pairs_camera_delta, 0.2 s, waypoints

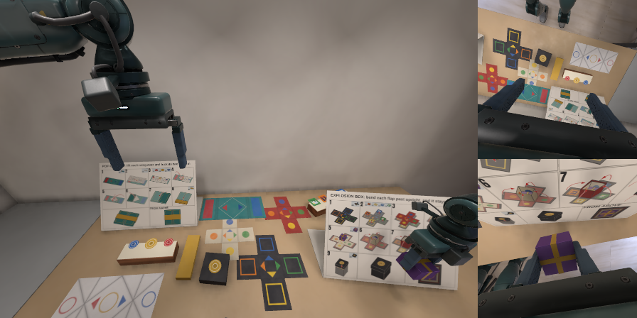R 490 287 438, -1 87 50, 100 -3 7, 52. L -169 6 304, 0 87 50, -100 3 -6, 110. Base. Camera 1433, 0 -87 -50

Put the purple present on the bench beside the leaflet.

R: position x=-1 y=+47 z=+12 rotation rx=+0.0 ry=+0.1 rz=+0.0 grip=-5 | L: position x=+0 y=+0 z=+0 | base forward=+0 left=+0 turn_left=+0.0
